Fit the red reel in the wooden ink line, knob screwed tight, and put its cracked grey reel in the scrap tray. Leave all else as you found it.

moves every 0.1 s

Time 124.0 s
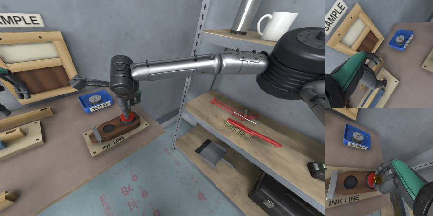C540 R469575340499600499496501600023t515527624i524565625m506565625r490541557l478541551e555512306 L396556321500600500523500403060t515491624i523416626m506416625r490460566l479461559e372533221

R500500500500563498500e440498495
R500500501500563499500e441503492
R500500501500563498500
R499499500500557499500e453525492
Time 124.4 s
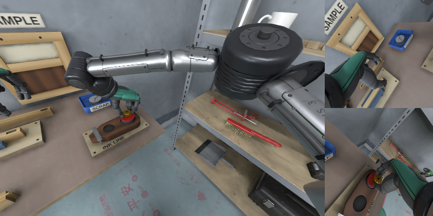C540 R469574340499600500575501566023t515527624i524564625m506565625r490542556l478542551e531514304 L396556321500600500523500403060t515491624i523416626m506416625r490460566l479461559e373533221

R499499500500535499500
R500500500
R500500500501502500500
hold
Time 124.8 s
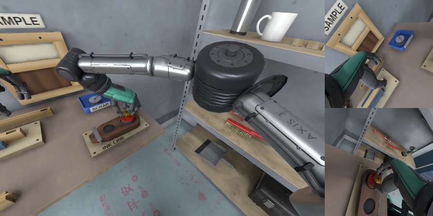C540 R469575340500600500592500539023t515527624i524564625m506565625r490542556l478542550e524519302 L395556321500600500523500403060t515491624i523416626m506416625r490460566l479461559e372533221

hold
hold
R500499500500499500500t503515496i498493498m499492497r499501500
R500499500500498500500t502507498i499497499m500496498
R500499500500493500500t500499500i501500500m501500500r500499500
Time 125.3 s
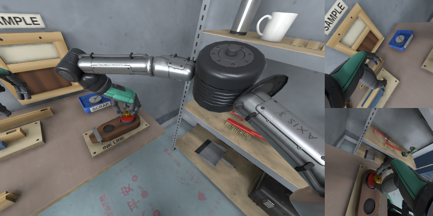C540 R469575340500600500592500540023t515527624i524565625m506566625r490543556l478542550e525519302 L396556321500600500523500403060t515491624i523416626m506416625r490460566l479461559e372533221

R500500500500473501500i500501500m501501500r501499500
R500500500499451501500t500499500i500501500m500502500
R501500499499440501500t500498500i500502500m500502500e551486510
R501500499500438500500t499497500i500503500m500503500
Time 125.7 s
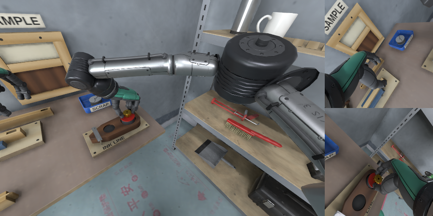C540 R469575341500600500555500584028t515524624i524567625m507568626r491542556l478542550e538515305 L396556321500600500523500403060t515491624i523416626m506416625r490460566l479461559e372533221

R501500498500438501500t500493500i500508500m500507500r500498502l500500503e558494504
R501499498500437501500t500495500r499499506l500499503
R502499499500437501500r499499505l501498506e555505498
R501500499500439501500l500499503
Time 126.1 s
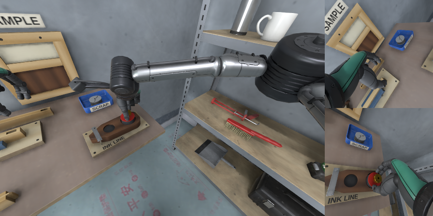C540 R469575340501600500469500595041t515519624i524574625m507575626r490540561l478541554e561514306 L395556321500600500523500403060t515491624i523416626m506416625r490460566l479461559e372533221

R501500500499445502500r500500502l501498503e534510496
R501500501499450502500i499500500r500500502l501499503
R501499502500454502500r500500502
R500500501500455501500r500500502e503521503
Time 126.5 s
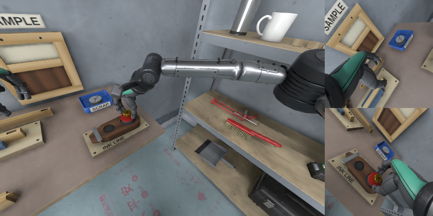C540 R469575340501600500413500549041t515519624i524575625m507575626r490540564l479539558e571520305 L395556321500600500523500403060t515491624i523416626m506416625r490460566l479461559e372533221

R500500501499456501500r500500502l500500501e495518504
R500500501499453501500r500500502l500500501
R500499501500449501500
R500500500500446501500e461518507
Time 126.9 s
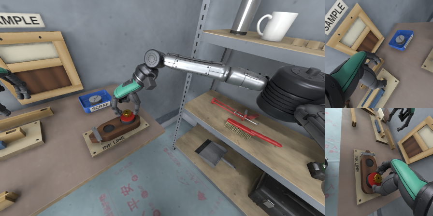C540 R470575340501600500401501484041t515519624i523575625m507575626r490540566l479539559e566529307 L396556321500600500523500403060t515491624i523416626m506416625r490460566l479461559e372533221

R500500500500442501500
R500500500501440501500
R500501500501443500500
R500500501501448500500
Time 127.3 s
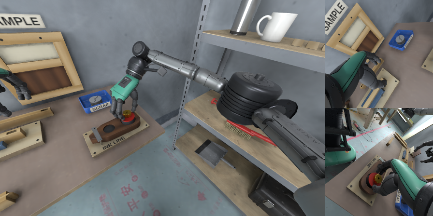C540 R470575340499600500444499417041t515519624i523575625m507575626r490540566l479539560e542532308 L396556321500600500523500403060t515491624i523416626m506416625r490460566l479461559e372533221

R500499500500464499500
R500499499501483499500
hold
hold
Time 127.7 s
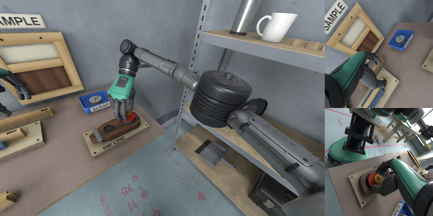C540 R470575340499600500474500404041t515519624i523575625m507575626r490540566l479539560e528531305 L396556321500600500523500403060t515491624i523416626m506416625r490460566l479461559e373533221

R501499500500500499500
R500499500
Rt500504500i500496500m500495499
R500500500500503500500t500509500i500491500m500490499
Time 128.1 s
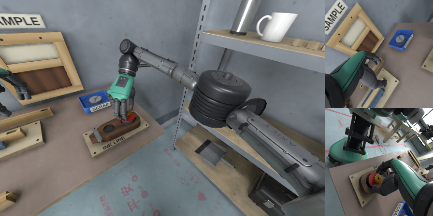C540 R470575340500600500474500404039t515519624i523574625m507574625r490540566l479539560e527531305 L396556321500600500523500403060t515491624i523416626m506416625r490460566l479461559e373533221

R500500500500510500500t500511500i500488500m500488500e518498505
R500500500500528500500t500511500i500489500m500490500
R501500500500545499500t500499500i500499500m500499500
R502500500500557500500t501505499i499498499m499497498r500500499l500500499e575501509
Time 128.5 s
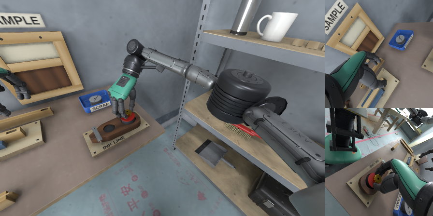C540 R469575340501600500442501419025t514526625i524565626m507567627r490540566l479539560e542531308 L396556321500600500523500403060t515491624i523416626m506416625r490460566l479461559e373533221

R501500500500561500500t503512496i499495497m499493496r500500497l500500497
R501499500500560501500t503517495i499492497m499490496l501500497
R500499500500557501500t503515496r500500497e547478492
R500499500500553501500t502515496i498490498m500490497r500500497l501501497
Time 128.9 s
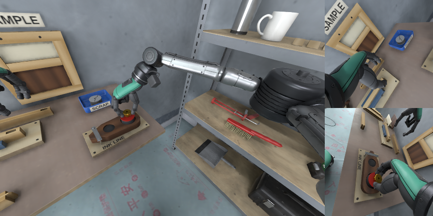C540 R469575340501600500401501488023t515528624i524565625m506566625r490540563l479539557e566527307 L396556321500600500523500403060t515491624i523416626m506416625r490460566l479461559e372533221

R501499499500548501500e519466491
R501499499500545500500r500500497l500500498
R501500500500544500500m500490496r500501497l500500498
R501500499500544499500e490479497
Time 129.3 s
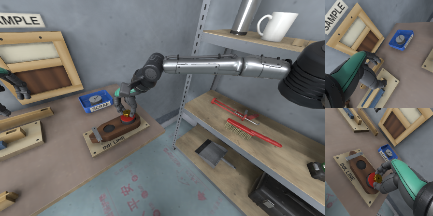C540 R469575340500600499414500552023t515528624i524565626m506566626r490540559l479540554e571514304 L396556321500600500523500403060t515491624i523416626m506416625r490460566l479461559e373533221

R501500499501545499500e484494502
R501500500501551498500r500501498l500501498
R501500500500558499500
R501500500500563499500e448488501
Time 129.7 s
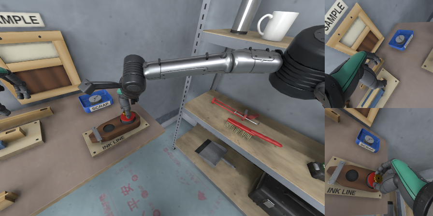C540 R469574340499600499469501595023t516528624i524565626m506566625r490541557l478541551e561511305 L396556321500600500523500403060t515491624i523416626m506416625r490460566l479461559e372533221

R501500501501564498500t500515496r499501499l500501499
R501500501501563497500
R500500500500563498500e441506493
R500500500500562499500
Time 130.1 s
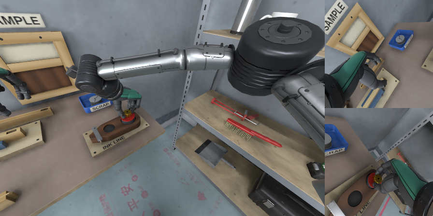C540 R469575341499600500556501583023t515527624i524564626m506565625r490542556l478542551e538511304 L396556321500600500523500403060t515491624i523416626m506416625r490460566l479461559e373533221

R499499500501559499500e452526492
R500499499500540499500
R501499499500517499500
hold
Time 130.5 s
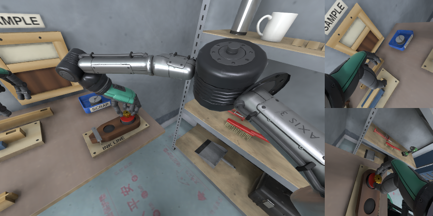C540 R469575340500600500592500539023t514527624i524564626m506566625r490542556l478542551e524518302 L396556321500600500523500403060t515491624i523416626m506416625r490460566l479461559e373533221

hold
R500499500500497500500t501509498i499495499m500495499e503504502
R500499500500492501500t500501500i500499500m500499500
R500500500500472501500t500499500i500501500m500501500e522492507
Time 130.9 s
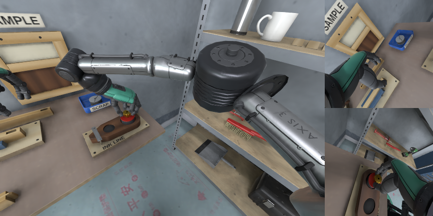C540 R469575340500600500590500543024t515526624i524565626m506566626r490542556l478542551e525519302 L396556321500600500523500403060t515491624i523416626m506416625r490460566l479461559e372533221

R500500500500451501500t499498500i500501500m500501500
R501500499500439501500t499498500i500502500m500502500e550482509
R502499499500437501500t499498500i500502500m500502500
R502499499500438501500t500493499i500508499m500507499r500498502l500499501e558494504
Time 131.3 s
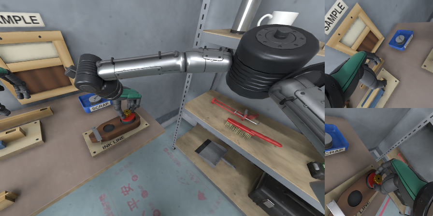C540 R469575340500600500535500594029t514524625i524567626m506569626r490542556l478542551e544512306 L396556321500600500523500403060t515491624i523416626m506416625r490460566l479461559e372533221

R501499499500438501500t501495500r500498506l501498505
R500499499500438501500l500499504e554505498
R500500499500439501500m500501500l500500504
R500499500500444502500r500500502l501499504
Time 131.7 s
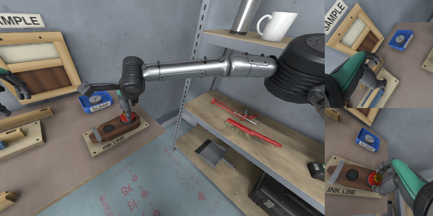C540 R469575340501600500450501586041t515519624i524575625m506575625r490540562l478540555e565515306 L396556321500600500523500403060t515491624i523416626m506416625r490460566l479461559e372533221

R501499501500450502500r500500502l501499504
R501499502499454502500r500500502e513517500
R500499502499454501500r500500502
R500499502500454501500r500500502
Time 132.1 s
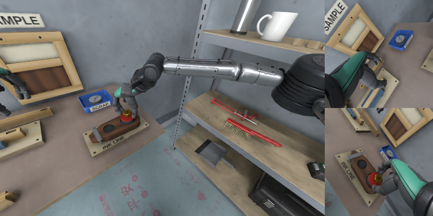C540 R469575340501600500406501534041t515519625i524575625m506575625r490540564l479539559e571522306 L396556321500600500523500403060t515491624i523416626m506416625r490460566l479461559e372533221

R500499501500452501500
R501500501500449501500
R500500500500445501500
R500500500500441501500
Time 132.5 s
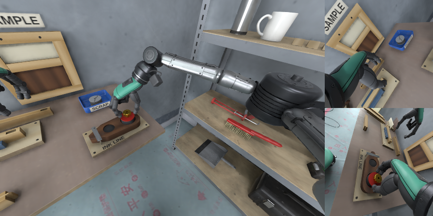C540 R470575340500600500407500464041t515519625i524575625m506575625r490540566l479539559e561532308 L396556321500600500523500403060t515491624i523416626m506416625r490460566l479461559e372533221

R500500500500440500500e433501500
R500500500500444500500
R500499500501449500500
R500500500501465499500
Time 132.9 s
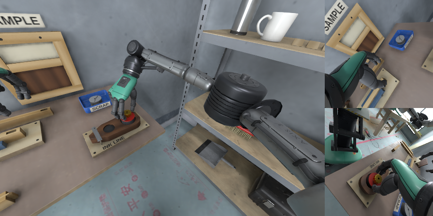C540 R470575340499600499461499408041t515519625i524575625m506575625r490540566l479539559e534532307 L396556321500600500523500403060t515491624i523416626m506416625r490460566l479461559e373533221

R500499500
R501499501501497499500
hold
hold
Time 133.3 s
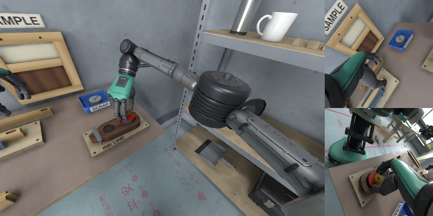C540 R470575340499600499474499404041t515519625i524575625m506575625r490540566l479539559e527531304 L396556321500600500523500403060t515491624i523416626m506416625r490460566l479461559e372533221

R500500499501501499500t500502500i500499500m500499500
R500500499501503499500t500508500i500494500m500493500
R501500500500507500500t500512500i500489500m500489500
R501499500500511500500t500512500i500489500m500488500
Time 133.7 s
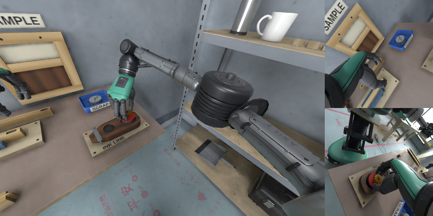C540 R470575340500600500469500405028t515526625i524569625m506568625r490540566l479539559e530532305 L396556321500600500523500403060t515491624i523416626m506416625r490460566l479461559e373533221

R500499500500519500500t500500499i500498500m500499500e529501508
R500500500500528500500t502512496i499499499m499495497r500500499l500500499
R501500500500532500500t503525491i498493497m499490494r500500497l501500497
R501499500499533501500t504532487i498487495m499485493
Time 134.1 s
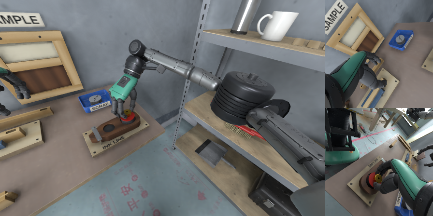C540 R470575340501600501439501421023t515529624i524566625m506567625r490540564l479539558e544533308 L396556321500600500523500403060t515491624i523416626m506416625r490460566l479461559e372533221

R500498499500533501500t504530488r500500497l501501497e540500502
R500498499500533500500t504530488i498485496m500484494r500500497
R499498499500532500500l500500498
R499499499500532501500r500501497l500500498e531494497
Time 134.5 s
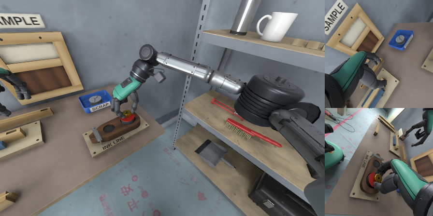C540 R470575340501600500410501457022t515529624i524565625m506566625r490540561l479540555e559533309 L395556321500600500523500403060t515491624i523416626m506416625r490460566l479461559e372533221

R500499499500532501500l500500498
R500499499500532500500
R500499499499533500500t505531487m499484493r500501498l500501498
R500499500500533500500e514481496
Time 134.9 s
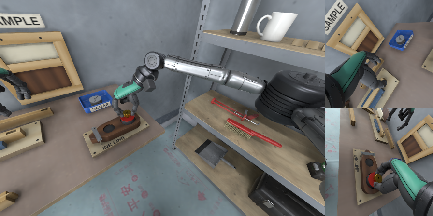C540 R469575340500600500400500502022t514529624i524565625m506566625r490541558l478540553e569529307 L395556321500600500523500403060t515491624i523416626m506416625r490460566l479461559e372533221

R500499500500532500500
R500499500500532500500i497486495r500501499l500501499
R500499500499533500500
R500499500499533499500
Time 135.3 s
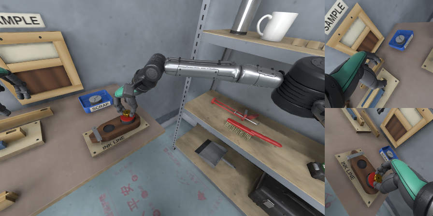C540 R469575340500600500411500546022t516529624i523566625m505566625r490542556l478542551e572521305 L396556321500600500523500403060t515491624i523416626m506416625r490460566l479461559e372533221

R500499500500533499500
R500500500500533499500
R500500500500533499500t503530488i498485495r500501499e484487501
R500500500500533499500
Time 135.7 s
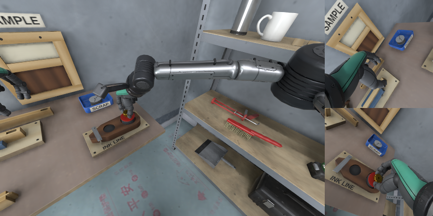C540 R469575340500600500441500581022t516529624i523566625m505566625r490543556l478542551e567516305 L396556321500600500523500403060t515491624i523416626m506416625r490460566l479461559e372533221

R500500500500532499500
R500500501500532500500
R501500501500533500500e473493501
R501500501500533499500
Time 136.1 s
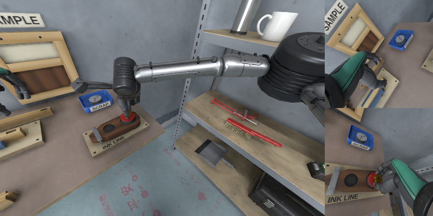C540 R469575340499600500483500599022t515529624i523566625m505566625r490543556l478542551e558513306 L396556321500600500523500403060t515491624i523416626m506416625r490460566l479461559e372533221

R501500501500533499500
R501500501500533499500
R501500501500533499500e469500498
R501500501499533499500
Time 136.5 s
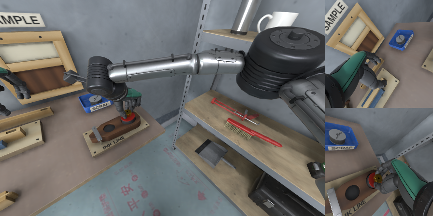C540 R469575340500600501529499596022t513529624i524565625m505566625r490543556l478542551e546513306 L396556321500600500523500403060t515491624i523416626m506416625r490460566l479461559e373533221

R502500501499533500500
R502500500500532500500
R502499500500525499500e479504496
R502499500499517499500t510531487
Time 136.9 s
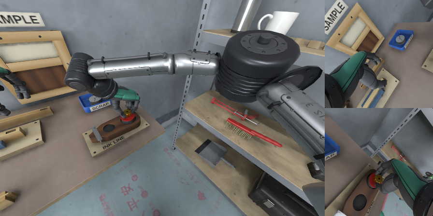C540 R469575340500600501565499576021t509529623i524564624m506567625r490543556l478542551e535515304 L396556321500600500523500403060t515491624i523416626m506416625r490460566l479461559e373533221

R503499499499512500500t512531488i498488496
R501499499500497500500
R501499499500493500500t514532488m500483493
hold
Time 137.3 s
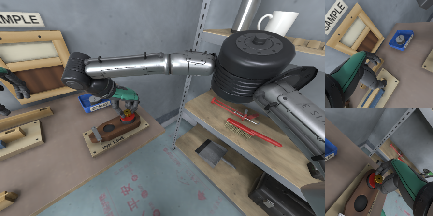C540 R468575340500600501566499575021t510529624i525563624m506566625r490543556l478542551e534515304 L396556321500600500523500403060t515491624i523416626m506416625r490460566l479461559e373533221

hold
Rt513532487
Rt509522493i498492497m499489496
R501499500500499500500t502505499i499498499m500497499
R500499500500497500500t500499500i500501500m500501500
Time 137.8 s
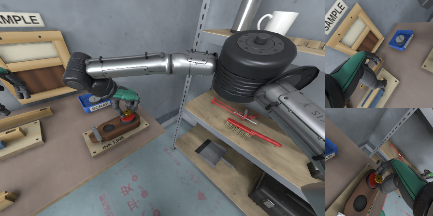C540 R469575340500600501565499576023t510527624i525564624m507567625r490543556l478542551e534515305 L396556321500600500523500403060t515491624i523416626m506416625r490460566l479461559e373533221

R500498500500497500500t500499500i500501500m500501500
R500495499500497500500t501499500i500502500m500502500
R500488499t501499500i500502500m500502500
R501478499500499500500t502493500i500507501m500506500r500499502l500499501
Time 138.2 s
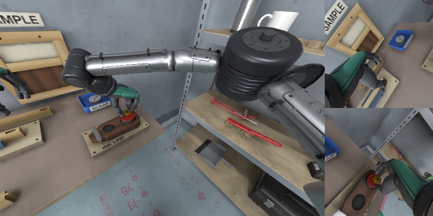C540 R468571340500600501563499578028t510525624i525567625m507570625r490543556l478542551e535514304 L396556321500600500523500403060t515491624i523416626m506416625r490460566l479461559e372533221

R503468499500497500500t503488500i499513501m500511500r500496503l501497503
R508462496500492500500t503485500i499517500m500515500r500499505l500499504e516479497
R517460492500485500500t503488500i499512500r500499504l501499503e531476497
R526463488500479500500m499505500l500501504e545478497
